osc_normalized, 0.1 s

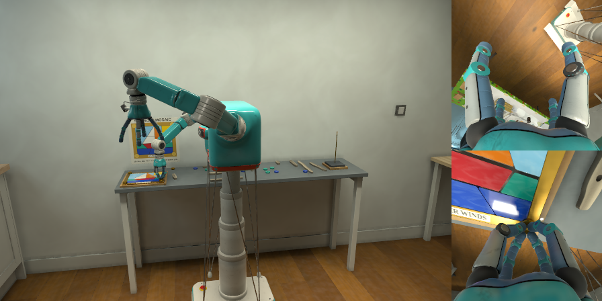R 404 -393 48, 0 -2 -100, -87 50 -1, 7, tips 0 -10 123, 11 0 123, 0 10 123, -11 0 123. L 389 429 485, 0 0 -100, 0 -100 0, 126, tips 0 73 123, 73 0 123, 0 -73 123, -73 0 123. Base. Camera 227 1594 738, -12 -96 -26, -99 13 -2

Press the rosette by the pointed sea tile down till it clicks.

[0.005, -0.002, -0.015, 0.000, 0.000, 0.000, 0.88, 0.000, 0.000, 0.000, 0.000, 0.000, 0.000, 0.000, 0.000, 0.000, 0.000, 0.000, 0.000, 0.000, 0.000, 0.000, 0.000, 0.000, 0.000, -1.00, 0.000, 0.000, 0.000, 0.000, 0.000, 0.000, 0.000, 0.000, 0.000, 0.000, 0.000, 0.000, 0.000, 0.000, 0.000]
